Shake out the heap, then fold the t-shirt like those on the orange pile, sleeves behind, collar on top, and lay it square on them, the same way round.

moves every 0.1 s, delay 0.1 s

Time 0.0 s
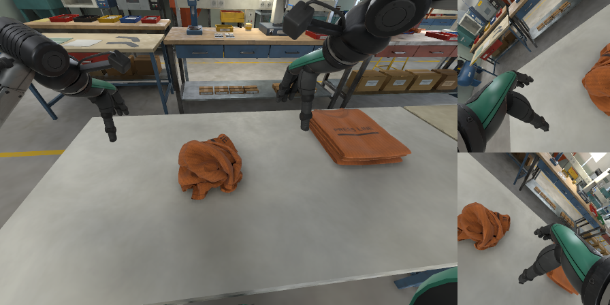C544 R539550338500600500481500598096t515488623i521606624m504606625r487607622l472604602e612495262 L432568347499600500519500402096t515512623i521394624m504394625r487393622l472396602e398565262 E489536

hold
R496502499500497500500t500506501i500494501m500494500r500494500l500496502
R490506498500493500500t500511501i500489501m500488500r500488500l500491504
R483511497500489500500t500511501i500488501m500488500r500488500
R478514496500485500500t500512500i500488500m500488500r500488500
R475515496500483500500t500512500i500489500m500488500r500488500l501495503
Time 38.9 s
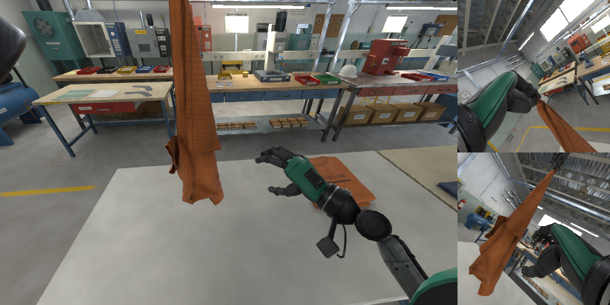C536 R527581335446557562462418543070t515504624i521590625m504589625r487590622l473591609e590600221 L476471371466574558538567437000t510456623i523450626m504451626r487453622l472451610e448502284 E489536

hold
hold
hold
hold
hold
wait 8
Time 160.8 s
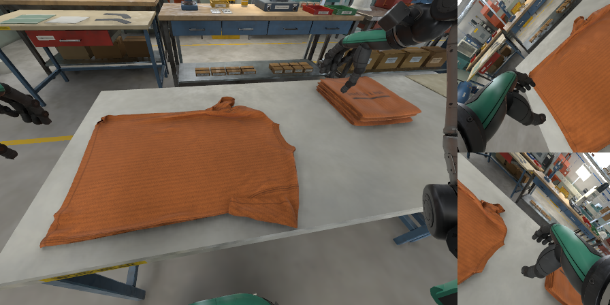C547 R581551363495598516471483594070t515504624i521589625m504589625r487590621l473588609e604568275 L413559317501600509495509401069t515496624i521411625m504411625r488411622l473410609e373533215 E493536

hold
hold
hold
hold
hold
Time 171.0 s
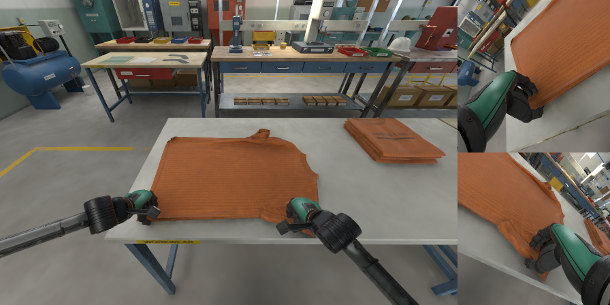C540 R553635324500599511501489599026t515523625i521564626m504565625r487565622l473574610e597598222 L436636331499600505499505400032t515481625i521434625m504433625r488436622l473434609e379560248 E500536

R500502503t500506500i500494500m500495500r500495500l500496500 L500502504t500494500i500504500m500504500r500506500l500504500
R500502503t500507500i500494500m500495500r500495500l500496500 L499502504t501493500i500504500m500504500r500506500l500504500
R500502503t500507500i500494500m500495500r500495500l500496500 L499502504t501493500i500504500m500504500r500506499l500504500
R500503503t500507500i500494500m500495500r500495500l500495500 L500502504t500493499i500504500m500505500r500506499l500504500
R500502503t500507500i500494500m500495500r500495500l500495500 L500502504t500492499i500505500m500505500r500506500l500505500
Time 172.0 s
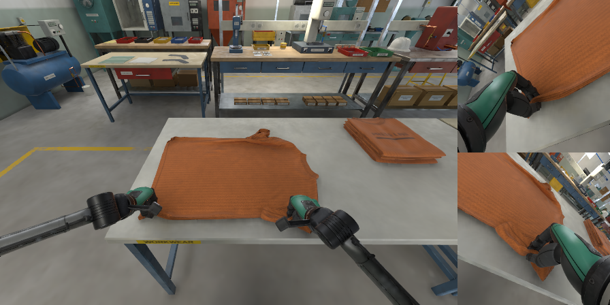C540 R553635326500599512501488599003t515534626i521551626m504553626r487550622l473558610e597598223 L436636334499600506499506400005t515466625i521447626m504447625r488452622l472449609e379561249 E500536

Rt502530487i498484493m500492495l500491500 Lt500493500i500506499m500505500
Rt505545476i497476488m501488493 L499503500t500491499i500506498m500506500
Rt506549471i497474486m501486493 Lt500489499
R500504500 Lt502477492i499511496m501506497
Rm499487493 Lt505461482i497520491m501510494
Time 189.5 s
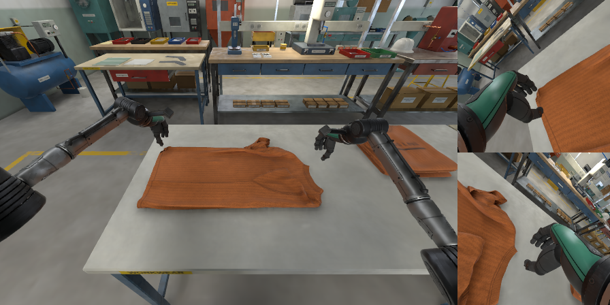C540 R592611381500600508501492600040t515519624i521574625m504574625r487575622l472577609e597582272 L434606398500600505499505400040t515481624i521425625m504426625r487425622l472423609e411560291 E500536

B531495500
B527496500
B522496500
B517497499
B510498500
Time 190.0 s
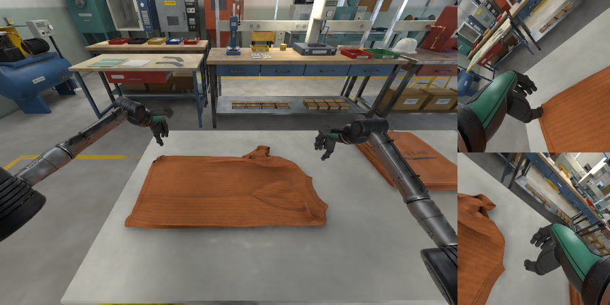C540 R592611381500600508501492600040t515519624i521574625m504574625r487575622l472577609e597582270 L434606397500600505499505400040t515481624i521425625m504426625r487425622l472423609e411560289 E500536

hold
R499498498
hold
hold
hold
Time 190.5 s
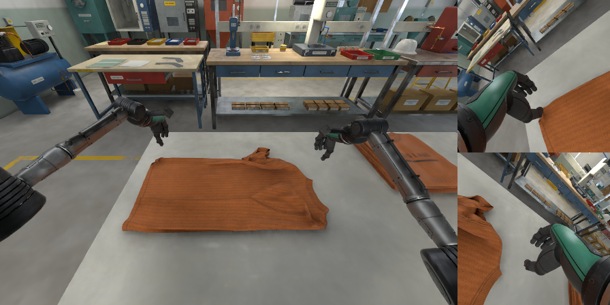C540 R592611381500600508501492600040t515519624i521574625m504574625r487575622l472577609e596582271 L434606398500600505499505400040t515481624i521425625m504426625r487425622l472423609e411560289 E500536

hold
R500499500 L500499500
R500497499e501503501 L500497499e498503500
Re502507502 Le496506501
Re503511502 Le495509501
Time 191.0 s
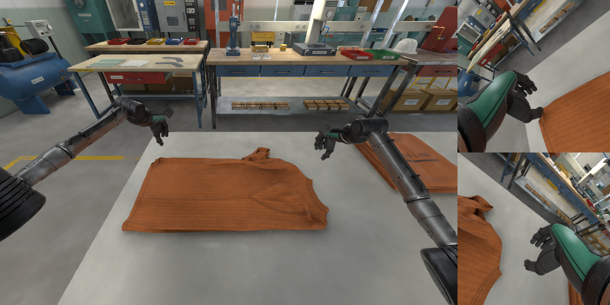C540 R592610381500600508501492600040t515519624i521574625m504574625r487575622l472577609e597582270 L434605397500600505499505400040t515481624i521425625m504426625r487425622l472423609e410560289 E500536

Re504512503 Le494510502
Re505514504 L499498500e493512502
Re505516505 Le493514503
Re505517506 L500497500e493515504
Re505518507 Le493516504
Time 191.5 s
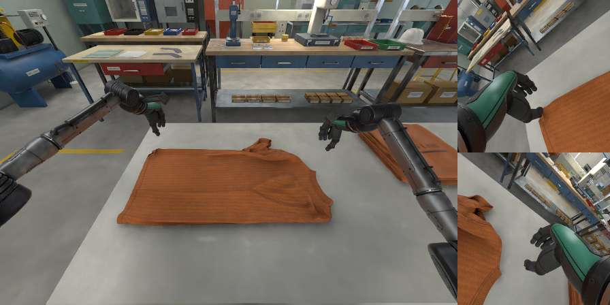C542 R592600377500600508501492600040t515519624i521574625m504574625r487575622l472577609e599580269 L434595393500600505499505400040t515481624i521425625m504426625r487425622l472423609e407557286 E500536

R500498500e505518508 Le494517505
Re504518508 Le494517505
Re504517508 Le494516505
Re504516508 L500499500e495515505
R500499500e503514507 L500499500e496514505
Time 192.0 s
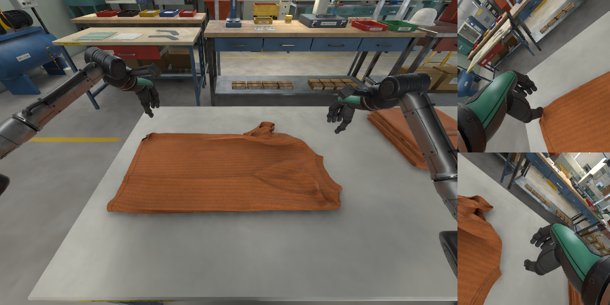C546 R591586371500600508501492600040t515519624i521574625m504574625r487575622l472577609e601576267 L434581388500600505499505400040t515481624i521425625m504426625r487425622l472423609e403552283 E500536

Re502512506 L499500500e497512504
R500500500e502510505 Le497510503
R500501499e501508504 L500500499
Re501505503 L500501499
L500500500
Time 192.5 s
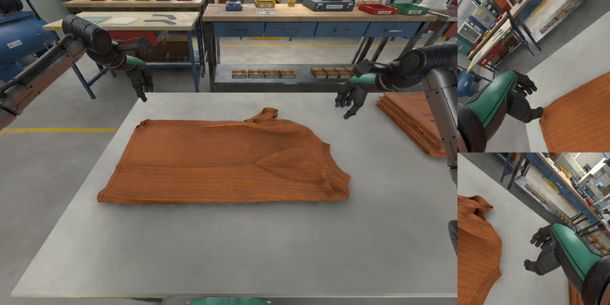C548 R591578367500600508501492600040t515519624i521574625m504574625r487575622l472577609e602573266 L434573384500600505499505400040t515481624i521425625m504426625r487425622l472423609e402548281 E500536

hold
hold
hold
R500501500
R498501501t500496500i500504500m500504500r500504500l500504500 Lt500504500i500496500m500496500r500496500l500496500
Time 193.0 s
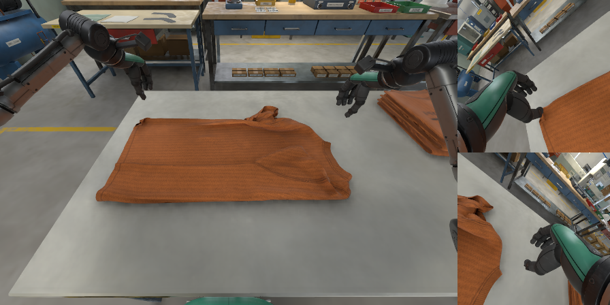C548 R591578367500600508501492600040t515519624i521574625m504574625r487575622l472577609e602573266 L434573384500600505499505400040t515481624i521425625m504426625r487425622l472423609e402548281 E500536

R492500505t500495500i500505500m500505500r500505500l500505500 L500503500t500505500i500495500m500495500r500495500l500495500
R484500509499500500500 L499505500499500500500
R477500514 L498508500
R472501517498500500500 L498509501498500500500
R470501518 L498509501
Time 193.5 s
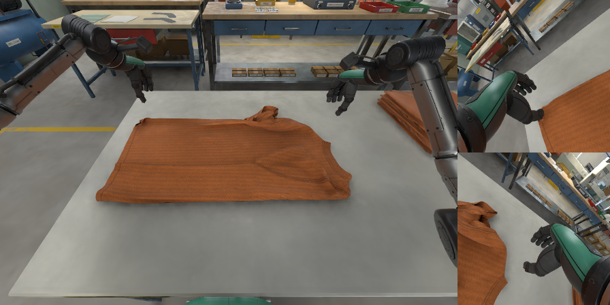C548 R582578373500600506501494600049t515514624i521579625m504579625r487580622l472582609e597571272 L433576384500600504499504400049t515485624i521421625m504421625r487420622l472419609e403549281 E500536

R469502518499500500500 L499509501498500500500
R470502518499500500500 L498510500498500500500
R470502518498500500500 L499511500498500500500
R470503518498500500500 L498512500498500500500
R470504518498499500500 L498512501498500500500
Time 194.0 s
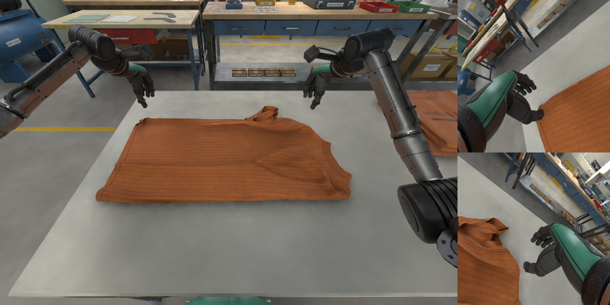C548 R566579382500600502501498600050t515514624i521579625m504579625r487580622l472582609e585567282 L432581384500600500499500400050t515485624i521421625m504421625r487420622l472419609e404550282 E500536

R470505519498499500500 L498514501498500500500
R470506518498500500500 L499516501497500500500
R472509518 L499519500
R474514517 L498521500
R477520515 L498522499
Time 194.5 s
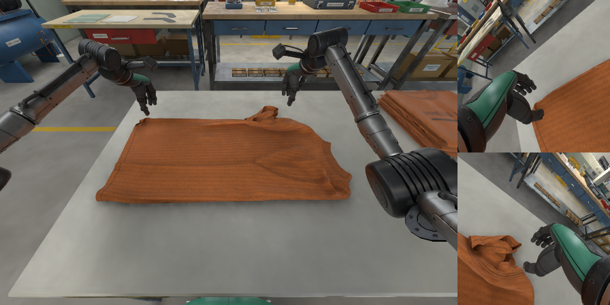C548 R551584392500600499500501600050t515514624i521579625m504579625r487580622l472582609e572561290 L431591384500600496499496400050t515485624i521421625m504421625r487420622l472418609e405553282 E500536

R481523512 L499521499
R488522507 L499518499
R494517503 L499513500
R498510501
hold
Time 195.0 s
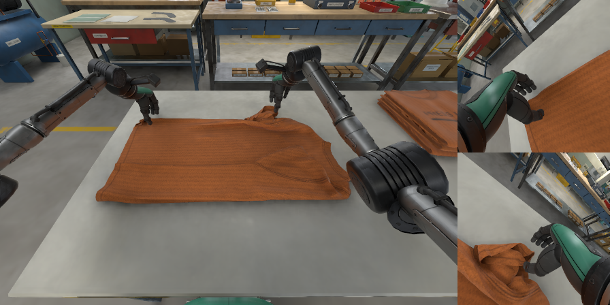C548 R545594396500600500500500600050t515514624i521579625m504579625r487580622l472582609e566561291 L431599384500600496499496400050t515485624i521421625m504421625r487420622l472418609e406556281 E500536

hold
hold
R501504499 L500502500
R502509498 L500504500
R502512498 L500505500
R502511498 L500504500
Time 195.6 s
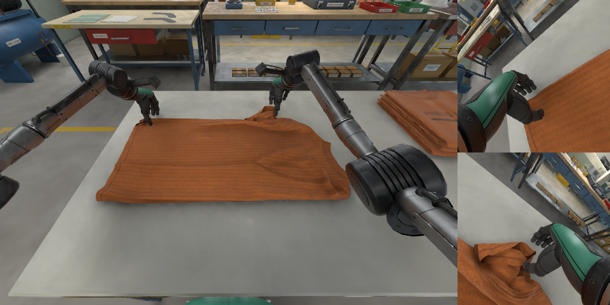C548 R546596395500600500500500600050t515514624i521579625m504579625r487580622l472582609e567563290 L431600384500600496499496400050t515485624i521421625m504421625r487420622l472418609e406557281 E500536

R502511497 L500504499
R502510497 L500504499500499500500
R501507498
hold
hold
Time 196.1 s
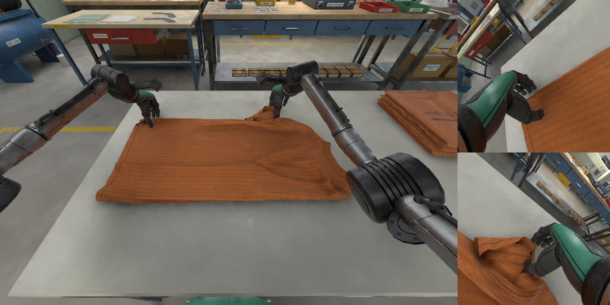C548 R547601395500600500500500600050t515514624i521579625m504579625r487580622l472582609e568565289 L431601384500600496500496400050t515485624i521421625m504421625r487420622l472418609e406557281 E500536

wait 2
L500501500
L500503500
L500504500
L501504500
L501503499
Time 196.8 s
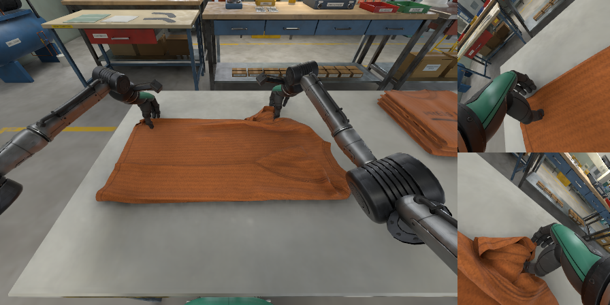C548 R547601395500600500500500600050t515514624i521579625m504579625r487580622l472582609e568565289 L431603385500600497500497400049t515486624i521421625m504421625r487420622l472418609e406558281 E500536

L500504499
hold
Li500500501
L500503499
Lm499499501
hold
Li501500500
hold
R500500501t500506500i500495500m500495500r500495500l500495500 Lt500495500i501505500m500505500r500505500l500504500
R500500501500500499500 L500504498498501501500i500505500
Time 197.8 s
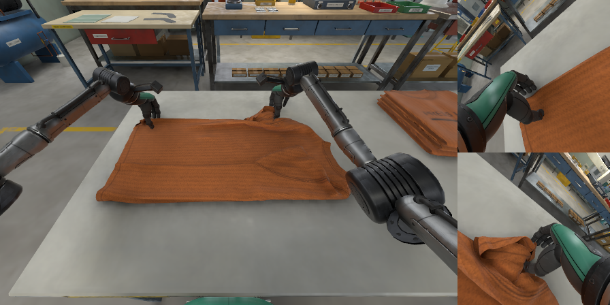C548 R547601395500600500500500600049t515514624i521579625m504579625r487580622l472582609e567565289 L431603385500600498500498400050t515486624i521421626m504421625r487420622l472419609e406558281 E500536

R500500501t500506500m500495500r500495500l500495500 Li500506500r500505500l500504500
R500499501t500504500i500496500m500495500r500495500l500495500 L499504497t500496500i500506500m500505500r500505500l500504500
Rt500504500i500496500m500495500r500495500l500495500 L499504496t500496500m500505500r500505500l500504500
R499500501i500496500m500495500r500495500l500495500 L499504496i500506500m500505500r500505500l500504500
Rt500504500i500496500m500495500r500495500l500495500 L499504497t500497500i500507499m500505500r500505500l500505500
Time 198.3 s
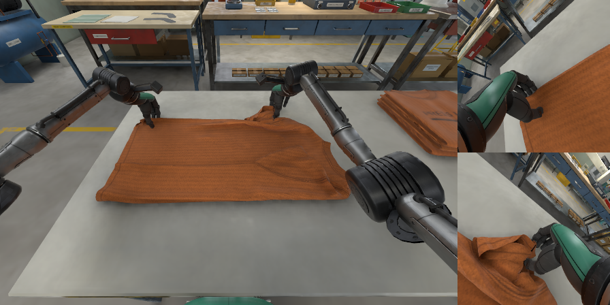C548 R547601395501600500500500600034t515522624i521571625m504571625r487571622l472573609e567565289 L431603384500600497499497400037t515479624i521425626m504429625r487429622l472425609e405558280 E500536

R500500502t500504500i500496500m500495500r500495500l500495500 L499504497t500497500m500505500r500505500l500505500
Rt500504500i500496500m500495500r500495500l500495500 L499504496t500496500i500507499m500505500r500505500l500505500
Rt500504500i500496500m500495500r500495500l500495500 Lt500496500m500505500r500505500l500505500
Rt500504500i500496500m500495500r500495500l500495500 L499503497t500496500i500504500m500505500r500505500l500506500
R499500501t500504500i500496500m500495500r500495500l500495500 L499503497t500496500i500503500m500505500r500505500l500506500
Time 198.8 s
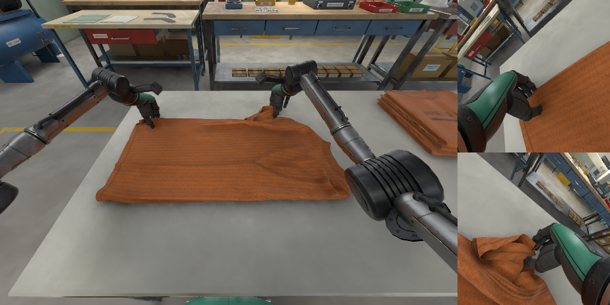C548 R547601396501600500500500600022t515527624i521565625m504563625r487564622l472565609e567564290 L431603383499600496499496400025t515475624i521433625m504437625r487437622l472433609e405558280 E500536

Rt499505500i500496500m500495500r500495500l500495500 L499503497t500496500i500503500m500505500r500505500l500506500
R500499501t499505500i500496500m500495500r500495500l500495500 L499503497t500496500i500504500m500505500r500505500l500506500
R500499501t500505500i500496500m500495500r500495500l500495500 Lt499495500m500505500r500505500l500506500
R500500502t500505500i500496500m500495500r500495500l500495500 L499503497t499495500i500504500m500505500r500505500l501506500
Rt500505500i500496500m500495500r500495500l500495500 Lt499495500i500504500m500505500r500505500l501506500
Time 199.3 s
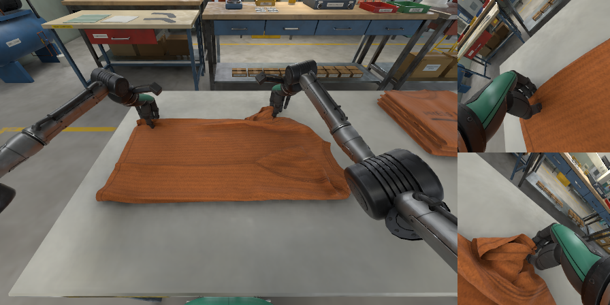C548 R547601396501600500500500600008t515534625i521559625m504555625r487556622l472558609e566564290 L431603382499600496499496400014t515470624i521437625m504444625r487444622l472442610e404558279 E500536

Rt500505500i500495500m500495500r500494500l501495500 Lt500495500i500504500m500505500r500506500l500506500
Rt500505500i500495500m500495500r500494500l501494500 Lt500494500i500504500m500506500r500506500l500506500
Rt500505500i500495500m500495500r500495500 Lt500494500i500504500m500506500r500505500
Rt500506500i500494500 Lt500493499i500505500
Rt500507499i500494499 Lt500492499i500505500
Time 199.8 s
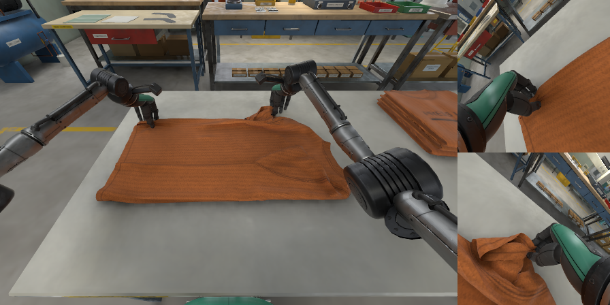C548 R547601396501600500500500600000t515539625i521555626m504548626r487548622l473550609e566563290 L431603381499600496499496400003t515465625i521443625m503451626r487452622l472451610e404558279 E500536

Rt500508499i499492498 Lt500497499i500505500
Rt502520492i498488495m500495497 Li499506500
Rt504536482i497479491m501490495 Li499507499
Rt507547470i497471485m502487492 Li499507498
Lt502479493i499510496m501506497
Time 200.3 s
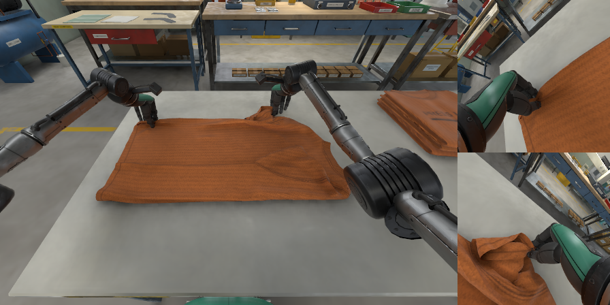C548 R547601396501600500500500600000t514543625i522554627m503545625r487547622l473549609e566563290 L431603381499600496499496400001t515466625i521448626m503452626r487453622l472451610e404558279 E500536

Rt507543472m502490493 Lt504463483i498518491m502510494
Lt507452472i498524486m502514491
hold
Li497525487
hold
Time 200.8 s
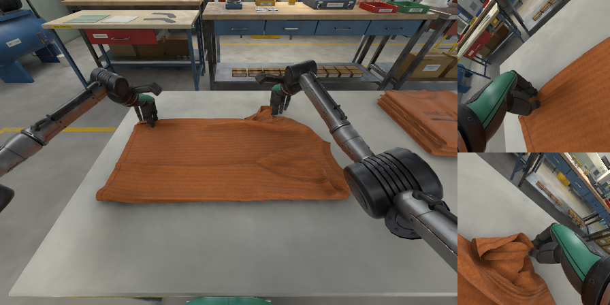C548 R547601396501600500500500600000t514545624i522555627m504544624r487547622l473549609e566563290 L431603381499600496499496400000t515464625i521448626m504451626r487453622l473451610e404558279 E500536

R499500501
hold
hold
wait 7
R500498505503500500500 L500502500
R500496510505500500500 L500501500
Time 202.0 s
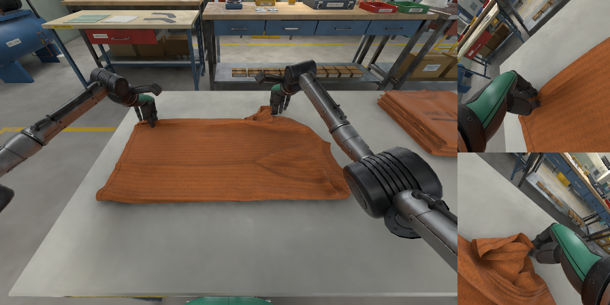C548 R546601397501600500500500600000t514545624i522555627m504544624r487547622l473549609e566563290 L431603381499600496499496400000t515464625i521448626m504451626r487453622l473451610e404558279 E500536

R500493514507500500500 L499499501
R500489516509500501500 L499498501500500499500
R500487516510500501500 L499496500
R500486515511500500500 L500495499
R500485514511500500500 L500494500
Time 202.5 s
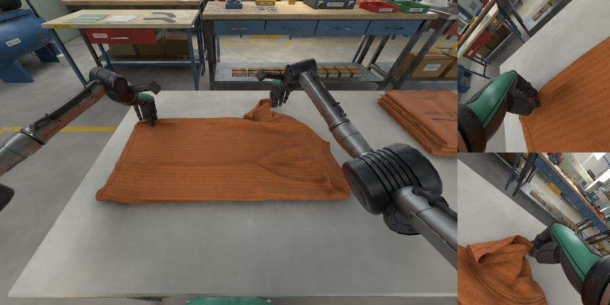C548 R547596405500599515500485599000t514545624i522555627m504544624r487547622l473549609e565561291 L431602381500600496499496400000t515464625i521448626m504450626r487453622l473451610e404558279 E500536

R500484513510500500500 L500495500
R501482512509500500500 L500495500
R500482511508500500500 L500495500
R500481510508500500500 L500495499
R500481509508500500500 L500495499
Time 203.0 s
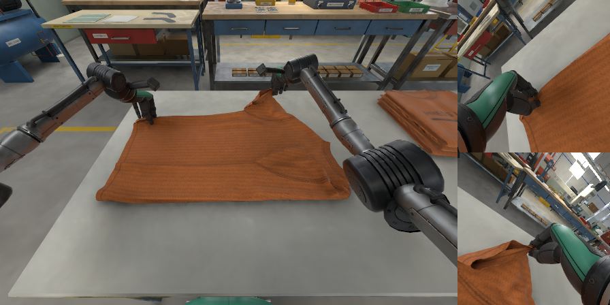C548 R547587412500595531500469595000t514545624i522555627m504545624r487547622l473549609e565560292 L431599381500600496499496400000t515463624i521448626m504450626r487453622l473451610e403557279 E500536

R500480508507501500500 L499496499
R500479506507501500500 L500496498
R500478503505500500500 L500496498
R501479500 L500496498
R500478496498500500500 L500496498
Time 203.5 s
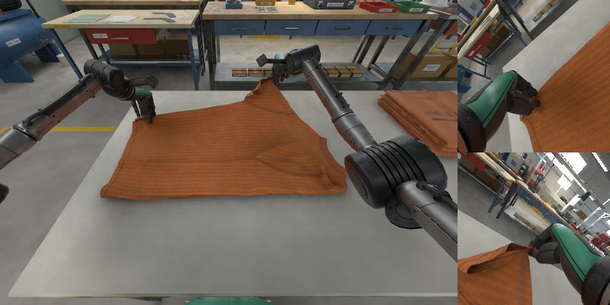C548 R547576416500591542500458591000t514545624i522555627m504545624r487547622l473549609e565558292 L431597381500600496499496400000t515463624i521448626m504450626r487453622l473451610e403557279 E500536

R500480492494500500500 L500496498
R500479489493500500500 L500496497
R501481487494500500500 L500497497
R501483485494500500500 L500498497
R501483485494500500500 L500497497
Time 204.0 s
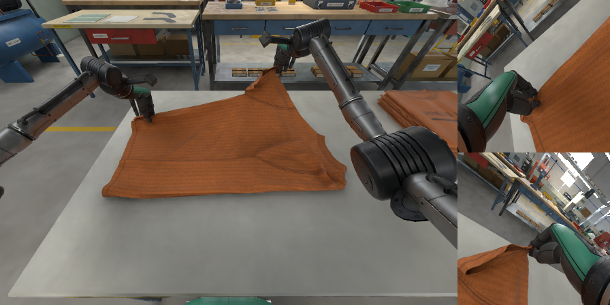C548 R547566410500594533501467594000t514545624i522555627m504545624r487547622l473549609e567555293 L431596380500600496499496400000t515463624i521448626m504450626r487453622l473451610e402556278 E500536

R500484485494500500500e507494500 L500497497
R500485484494500500500 L499498497
R500486482494500500500 L500498497
R500487482494499500500 L500497496
R500488481495499500500 L500497496
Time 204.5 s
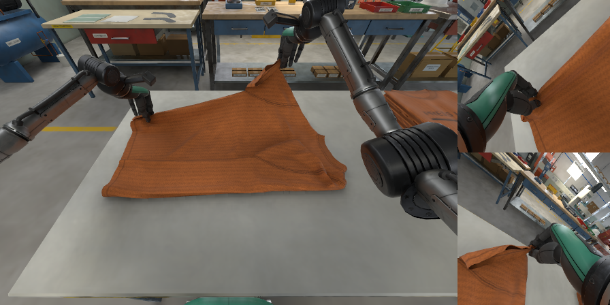C548 R547558401500597523501477597000t514545624i522555627m504545624r487547622l473549609e570553293 L431594378500600496499496400000t515463624i521448626m504450626r487453622l473451610e400556277 E500536

R500489481495500500500 L500497496501499500500
R501490480495500500500 L500497495
R501491480496500500500 L500498495501500500500
R500492479496500500500 L500498495
R500493479496500500500 L500498496
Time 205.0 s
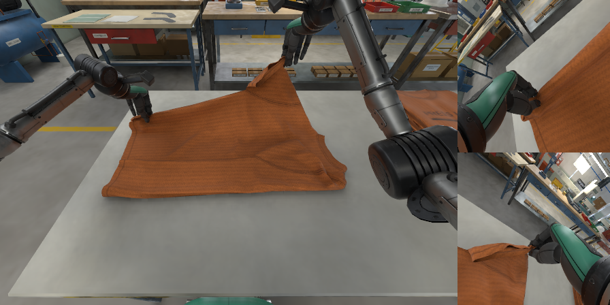C548 R547553391500599516500484599000t514545624i522555627m504545624r487547622l473549609e573554292 L431593376500600497500497400000t515463624i521448626m504450626r487453622l473451610e398556275 E500536

R500493479496500500500 L500498496501500500500
R500494479496500500500 L500498495
R500495479496500500500 L500498495501500500500
R501496479497500500500 L500498495
R501497482497500500500 L500498496
